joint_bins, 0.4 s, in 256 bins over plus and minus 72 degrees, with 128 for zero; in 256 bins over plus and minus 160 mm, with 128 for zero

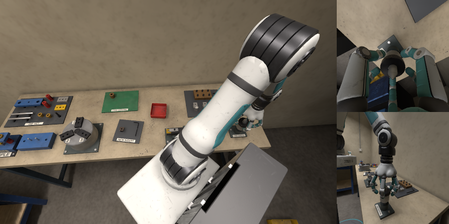R joints 97 28 116 0 37 34, -1 -468 114, 0 0 -100, -65 -76 0, 67, tips 0 -41 147, 40 -13 147, 25 34 147, -24 33 146, -39 -13 146. Torso joints 767. Camera -10 133 842, 40 -40 -82, -70 -71 0

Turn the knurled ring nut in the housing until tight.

128 128 128 128 128 48 109 128 128 128 128 128 128 128 128 128 128 128 128 128 128 128 128
